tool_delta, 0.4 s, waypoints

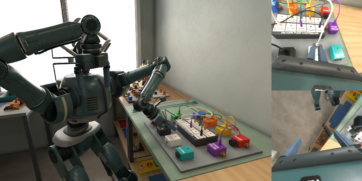R -149 152 591, 0 100 0, 55 0 83, 110. L 179 416 776, 78 62 1, 1 0 -100, 10. Base. Camera 519, -1 27 96, 100 3 0

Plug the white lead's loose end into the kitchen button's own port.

L486499513501501501490 B500500500
